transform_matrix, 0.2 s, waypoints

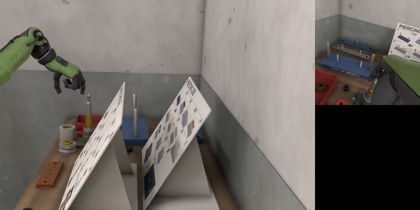R 456 -313 189, 29 18 -94, 53 -85 0, 44, tips 15 6 124, 15 87 126, 6 44 74, -10 40 66. Base. Camera -558 -1368 518, 80 54 -25, 57 -82 3
matrix: 0.795 0.532 0.291 0.456 0.501 -0.846 0.179 -0.313 0.342 0.003 -0.940 0.189; gripper: 0.044; thumb: 0.015 0.006 0.124; index: 0.015 0.087 0.126; middle: 0.006 0.044 0.074; ring: -0.010 0.040 0.066
base: 0.000 0.000 0.000

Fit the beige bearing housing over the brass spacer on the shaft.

matrix: 0.736 0.621 0.270 0.454 0.584 -0.784 0.210 -0.302 0.342 0.003 -0.940 0.139; thumb: 0.015 0.007 0.124; index: 0.015 0.086 0.125
